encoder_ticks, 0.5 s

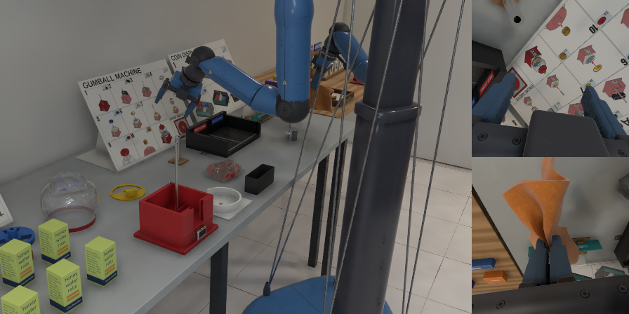R joints 11 4 111 14 -100 -42, 504 -244 947, 28 19 -94, -57 82 0, 8. L joints 27 -13 124 5 -75 123, 446 378 958, 57 19 -80, 37 81 46, 94. Torso joints 752. Base. Camera -1124 1066 1508, 79 -47 -39, -50 -87 4
2175,2096,3307,2211,907,1575,8,2351,1905,3461,2104,1196,3444,94,752,0,0,2048

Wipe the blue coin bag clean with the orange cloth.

2175,2097,3306,2211,907,1575,4,2508,2007,3375,2007,1140,3124,94,752,0,0,2048
